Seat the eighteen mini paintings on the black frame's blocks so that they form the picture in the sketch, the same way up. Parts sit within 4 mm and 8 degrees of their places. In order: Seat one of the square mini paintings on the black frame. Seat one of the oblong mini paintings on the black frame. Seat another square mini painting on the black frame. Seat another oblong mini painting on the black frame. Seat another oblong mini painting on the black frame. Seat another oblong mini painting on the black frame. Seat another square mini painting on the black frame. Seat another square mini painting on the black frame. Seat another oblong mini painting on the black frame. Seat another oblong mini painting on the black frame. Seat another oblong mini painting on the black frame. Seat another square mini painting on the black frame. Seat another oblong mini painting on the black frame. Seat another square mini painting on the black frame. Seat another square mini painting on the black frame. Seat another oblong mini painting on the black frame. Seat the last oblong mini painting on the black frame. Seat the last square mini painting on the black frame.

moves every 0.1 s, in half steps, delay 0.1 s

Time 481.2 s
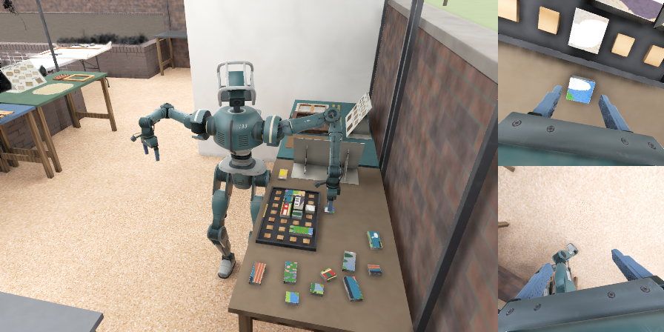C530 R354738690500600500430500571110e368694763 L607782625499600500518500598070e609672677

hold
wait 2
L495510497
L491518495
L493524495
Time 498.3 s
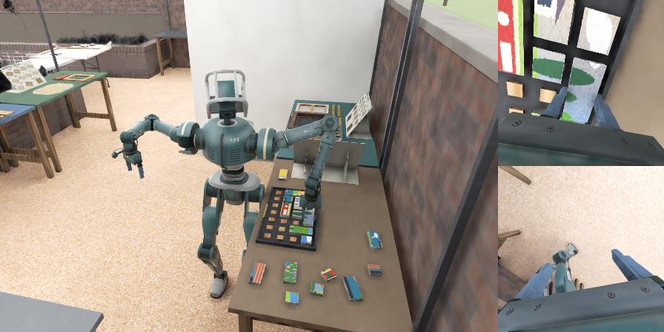C530 R344738643500600500427500569110e355694717 L575785601500600500597500477049e598668638

L500516498
L500510500
hold
L500502500
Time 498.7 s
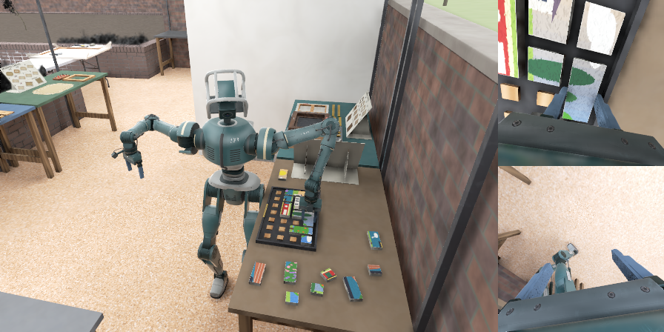C530 R344738643500600500427500569110e355694717 L575787601500600500597500477049e598670637

hold
hold
L500500500
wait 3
L500500500500500500510
L500500500500500500505
hold
hold
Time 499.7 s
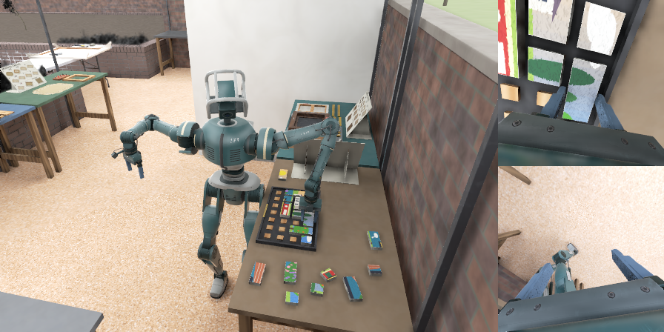C530 R344738643500600500427500569110e355694717 L575787601500600500597500477054e598670637

L500492500
L500474500
L504454499
L513434494
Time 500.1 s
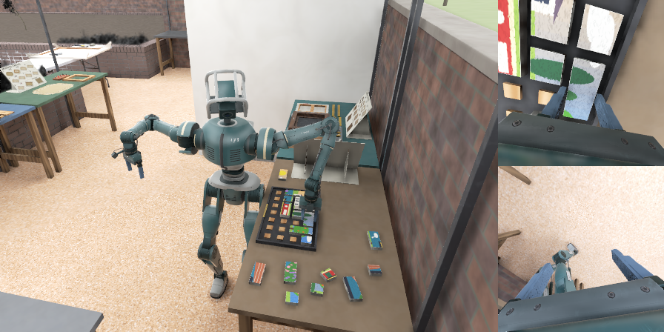C530 R344738643500600500427500569110e355694717 L575784601500600500597500477054e596666639

L534432483
L572456464500498500500e491484523
L603482445500496502516e507516507
L615496440500496502500e517534492
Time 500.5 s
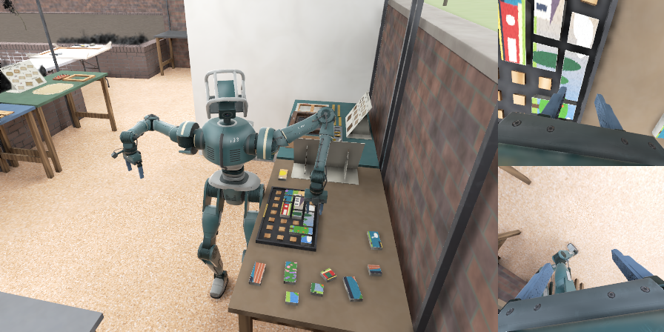C530 R343738643500600500427500569110e355694717 L586772595500600500598500479055e594661644

L615500440500496500500e520542483
L617500441500496498500
L617500441500496498500
L619500439500496498500
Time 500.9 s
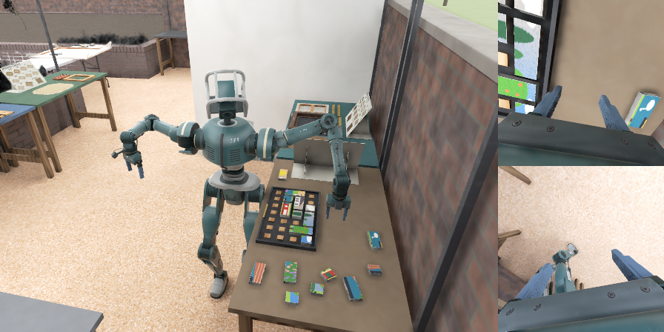C530 R344738643501600500427500569110e355694717 L612772582500600500598501482070e599672639

L615502442500496498500
L609502444500496498500
L602504447500496498500
L585516458
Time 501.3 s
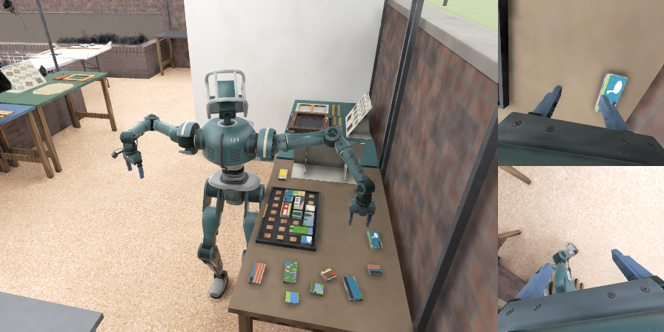C530 R344738643500600500427500569110e355694717 L636772570499600500599501485070e601687626

L570528466500498498500
L549540475500498498500
L527552488
L512544496
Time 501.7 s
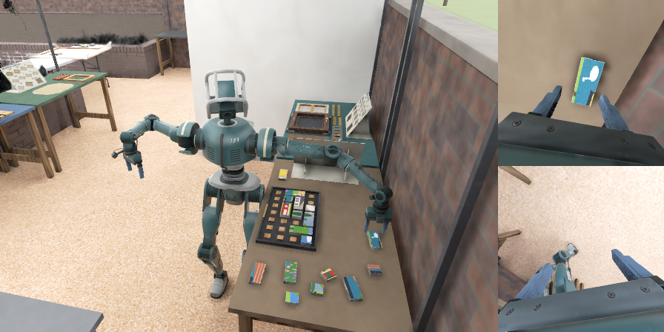C530 R344738643500600500427500569110e355694717 L648778563498600500599502486070e598702613

L504522499
hold
hold
hold
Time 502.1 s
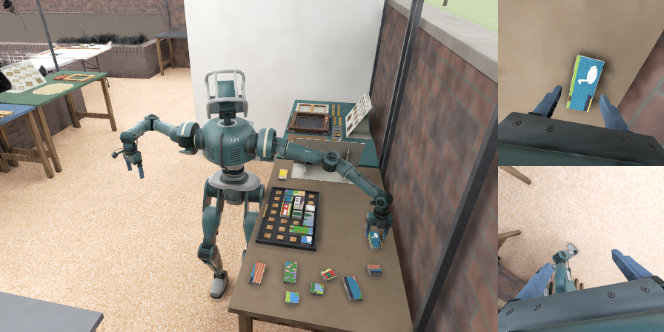C530 R344738643500600500427500569110e355694717 L649782563500600500599500486070e597704612

hold
L503518504
L505534505
L502534502
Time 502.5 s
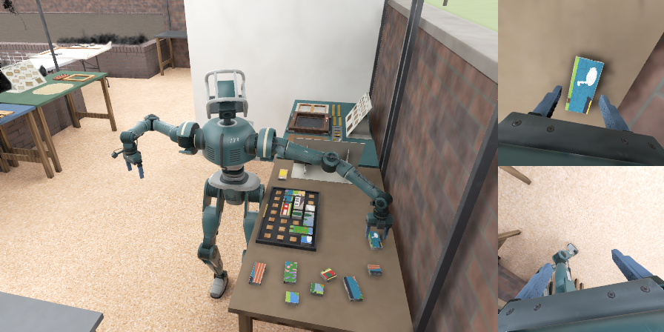C530 R344738643500600500427500569110e355694717 L649786564500600500599500486070e596707611

L502524500
L500514502
hold
hold
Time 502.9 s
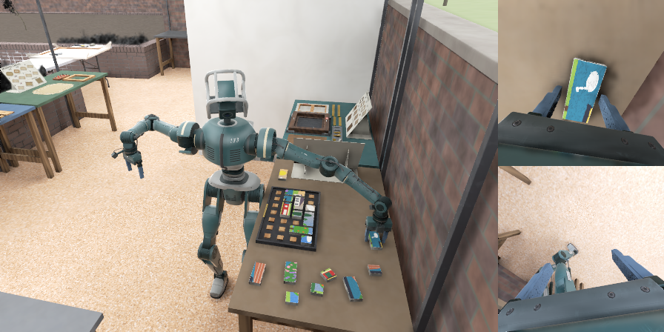C530 R344738643500600500427500569110e355694717 L650790564500600500599500486070e595710609

L500498498500500500473
hold
L500500500
hold
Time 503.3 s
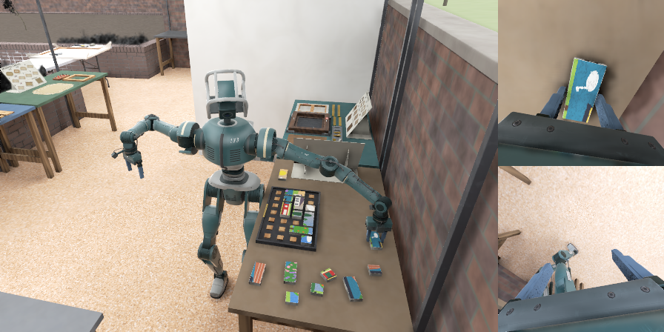C530 R344738643500600500427500569110e355694717 L649789564500600500599500486050e595710609

hold
hold
L500500500500500500492
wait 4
L500480500
L500456500
